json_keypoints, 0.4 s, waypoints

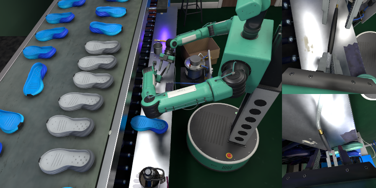R 540 -66 769, 9 72 -69, -99 13 1, 50. L 556 29 750, -5 -47 -88, -99 12 -1, 13. Base. Camera 151 981 1920, 32 -53 -78, -92 -38 -11
{"right": {"points": [530.0, -152.2, 851.8, 574.9, -70.0, 769.1, 505.7, -61.1, 769.8]}, "left": {"points": [561.7, 85.7, 856.2, 539.0, 31.5, 750.3, 572.2, 27.4, 750.5]}, "base": [0.0, 0.0, 0.000]}

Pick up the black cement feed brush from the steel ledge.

{"right": {"points": [538.1, -100.5, 822.0, 583.8, -18.7, 739.3, 514.5, -9.6, 739.6]}, "left": {"points": [561.1, 86.4, 856.0, 545.0, 30.2, 750.7, 564.8, 28.0, 750.7]}, "base": [0.3, 0.2, 0.000]}
